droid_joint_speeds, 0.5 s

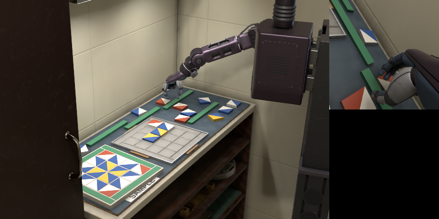R joints 40 68 -63 87 66 -32 12, 502 -364 63, 1 0 -100, 98 19 1, 29, tips 13 19 105, 20 60 106, 5 60 105, -9 33 55, -18 33 50. Torso joints 749. Base. Camera -79 1511 933, 28 -86 -43, -95 -32 1

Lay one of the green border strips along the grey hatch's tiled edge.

[-0.16, -0.02, 0.15, -0.21, -0.49, -0.08, 0.82, 0.63, 0.000, 0.000, 0.000, 0.000, 0.000, 0.000, 0.000, 0.000, 0.000, 0.000, 0.000, 0.000, 0.000, 0.000, 0.000, 0.000, 0.000, 0.000, 0.000]
